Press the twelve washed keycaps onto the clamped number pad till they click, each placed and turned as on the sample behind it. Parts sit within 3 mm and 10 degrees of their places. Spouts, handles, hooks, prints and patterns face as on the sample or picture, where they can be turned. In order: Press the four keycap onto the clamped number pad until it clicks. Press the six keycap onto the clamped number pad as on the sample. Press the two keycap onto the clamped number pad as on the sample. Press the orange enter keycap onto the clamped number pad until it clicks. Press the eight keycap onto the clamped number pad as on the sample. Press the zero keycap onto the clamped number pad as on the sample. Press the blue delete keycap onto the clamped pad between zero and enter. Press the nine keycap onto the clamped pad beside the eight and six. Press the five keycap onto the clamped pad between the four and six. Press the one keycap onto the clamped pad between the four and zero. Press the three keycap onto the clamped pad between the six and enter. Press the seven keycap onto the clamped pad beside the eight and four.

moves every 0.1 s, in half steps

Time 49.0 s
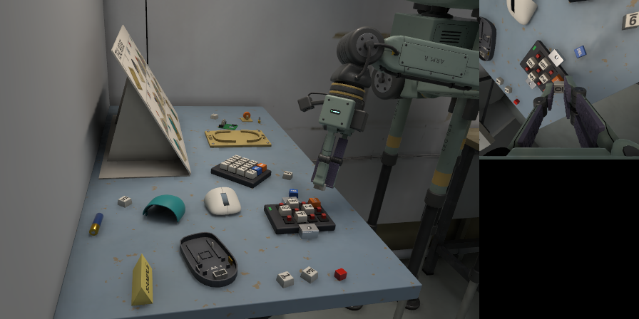C524 R547580417481594470556535575016e647536449

R500502443490590466500
R497504446504584466500
R497508449519580464500
R498512460528560468500
R497514474528536477500
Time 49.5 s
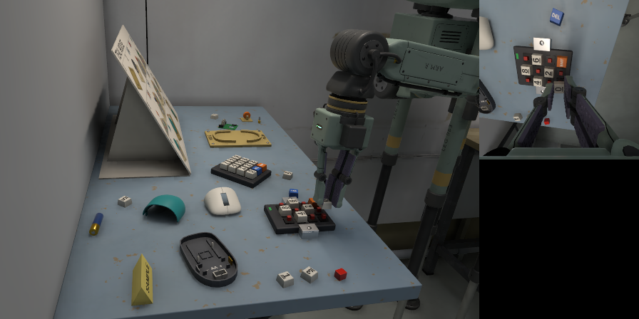C524 R546582404495600493597506525016e633536445

R498510488522518485500
R498506497509506492500
R500504500
hold
hold
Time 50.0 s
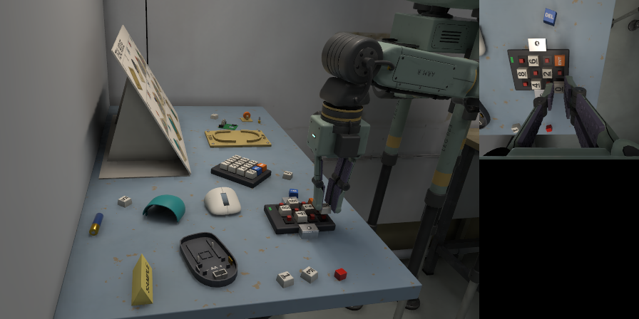C524 R546584403500600500598500520016e625537444

R503504501500498500500
R504510503
R501514502
R500514500
R500514500
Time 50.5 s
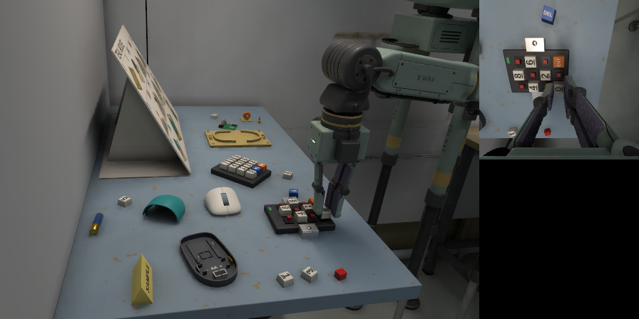C524 R546586403500600500598500521016e626538444

R500512500
R500514500
R500518500
R500526500
R500532500
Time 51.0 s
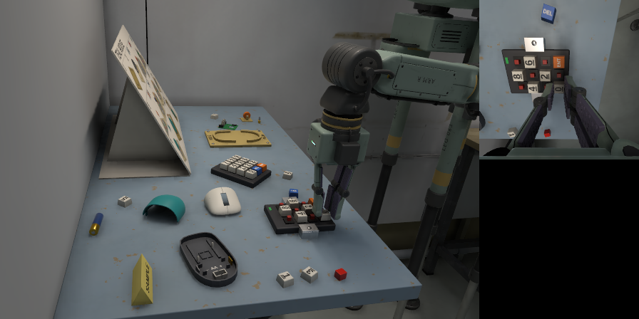C524 R546587404500600499598501521016e626538444

hold
hold
R500522500
R500516500
R500508500
R500500500502500499510
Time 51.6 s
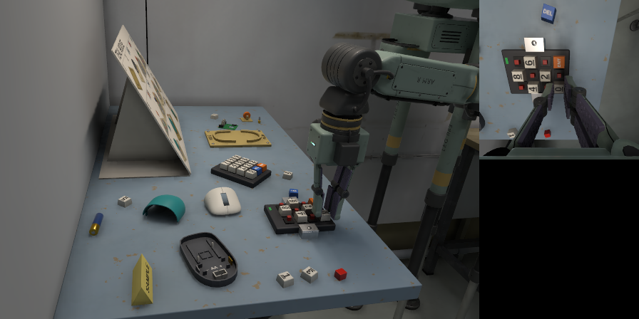C524 R546587404500600500598500521016e626539444

R500500500500500500505
hold
hold
R500500500
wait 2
R501490502498500501500
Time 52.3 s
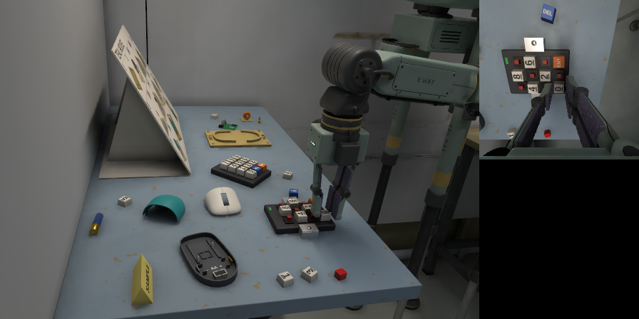C524 R546587404500600499598500520021e626538444

R500480504493500504509
R495472516479504512500
R490470535469510518500
R480476566474520515500e552494510
R468488589485528506500
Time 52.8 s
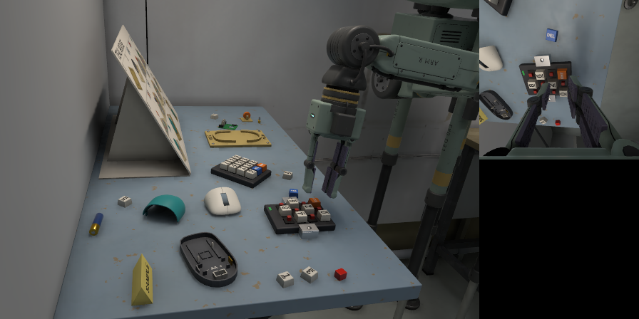C524 R543580414488597481599514509030e637535446

R462510595499530498500
R466524586509528492500
R475536558522520483500
R485540527528510477500
R491532508522504483500
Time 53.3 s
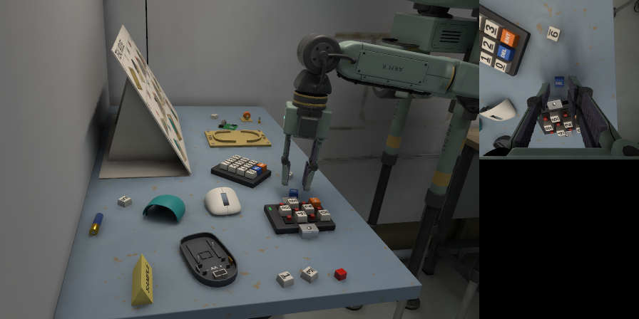C524 R536588430498600497600502492030e628537444

R497518502511502491500
R500506500505500497500
hold
hold
hold
R502506499
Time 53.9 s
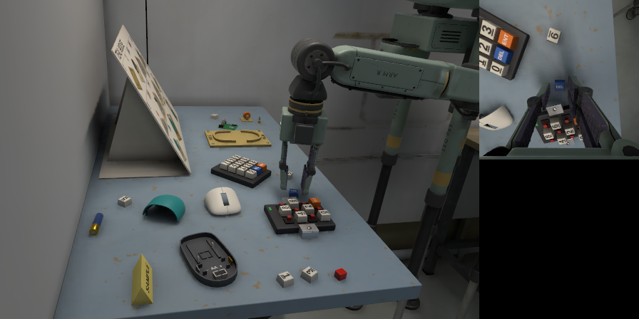C524 R536589430500600500600500491030e625539444

R502514499
R502512499
R500506500500500500478
hold
hold
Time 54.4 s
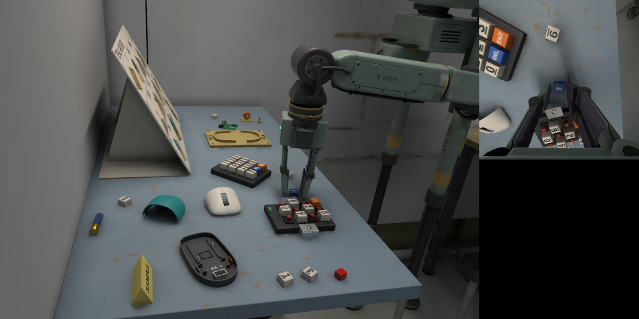C524 R537591430500600500600500492024e625540444

hold
hold
hold
R500498500
R500486500
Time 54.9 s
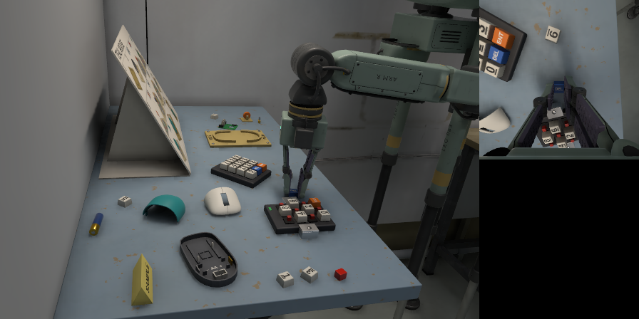C524 R536591430500600500600500491016e625540444

R500470500498500501500
R502456499494498506500
R503450498488492511500
R508460493478470522500
R512478484473448529500
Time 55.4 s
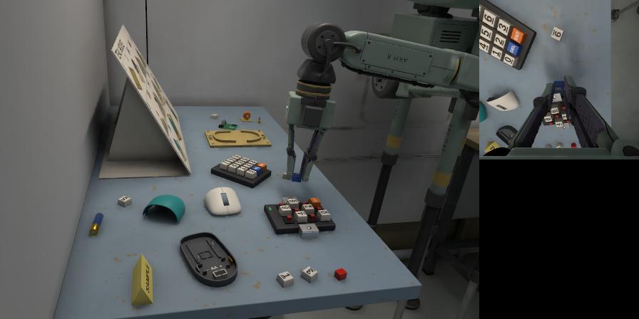C524 R537581429492599490600508501016e631534445

R518492474478424535500
R518498467489410538500
R518500462502402536500e536510507
R517500461513402532500e517514502
R515502457520400528500
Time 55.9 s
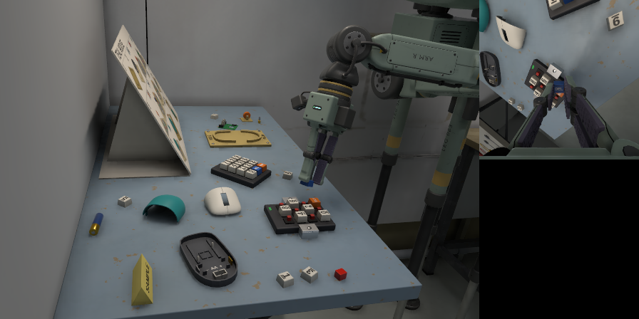C524 R542580421479593471561536571016e644535448

R515502457525402520500
R514504460533406509500
R511508459540412498500
R506512469540436489500
R503514480535462485500
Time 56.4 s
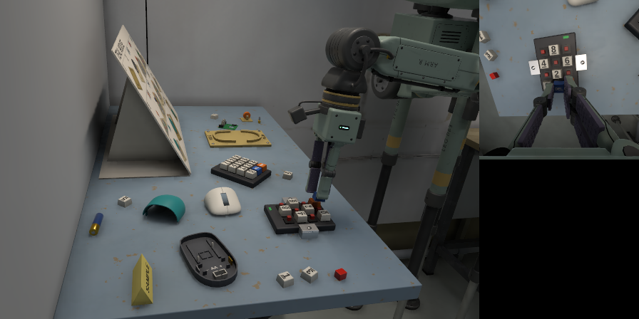C524 R545582410494599489487510599016e633535445

R500512491521482488500
R501506497508494493500
hold
R500500500
hold
hold
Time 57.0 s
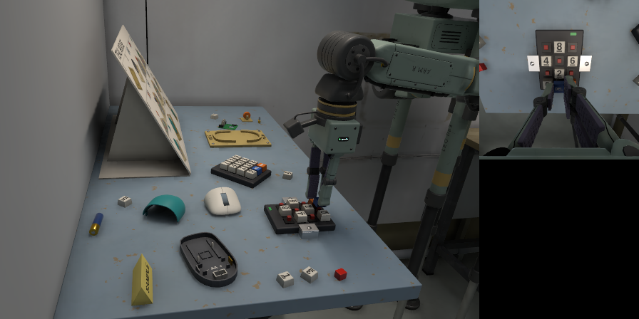C524 R545583409500600499479501598016e627536445

R500506500
R500510500503500501500
R500512500
R500510500500500500510
R500506500498500501505
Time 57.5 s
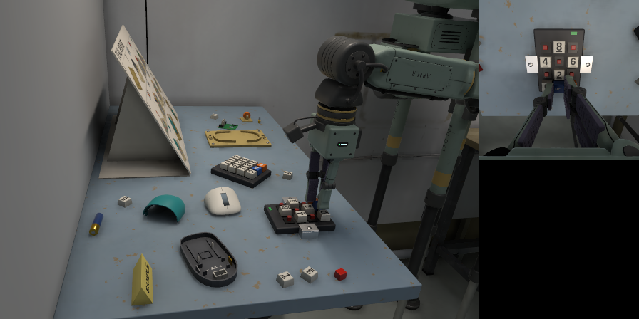C524 R545586409500600500479500598017e627537444

R500502500500500500500
hold
hold
R500498500
R500496500500500500479
